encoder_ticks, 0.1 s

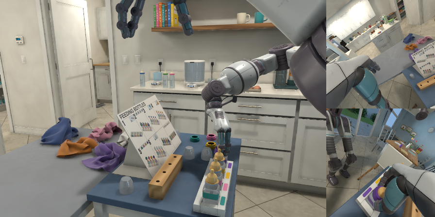R joints 114 60 -108 108 121 -58 -74, 584 -220 103, -1 -1 -100, -28 96 -1, 47, tips 21 23 153, 29 90 155, 5 90 154. L joints 120 46 -56 104 72 -104 49, 715 213 568, 0 0 -100, -100 0 0, 119, tips 22 14 152, 30 -130 154, 6 -130 154. Torso joints 466. Base. Camera 529 785 535, 29 -93 -25, -96 -29 -2
3350,2735,821,3271,3429,1384,1208,47,21,23,153,29,90,155,5,90,154,3418,2575,1409,3231,2863,861,2606,119,22,14,152,30,-130,154,6,-130,154,466,0,0,2048

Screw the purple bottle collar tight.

3384,2790,773,3346,3325,1551,1473,32,23,45,148,29,75,152,6,84,153,3420,2575,1409,3229,2863,861,2605,119,22,14,152,30,-130,154,6,-130,154,465,0,0,2048
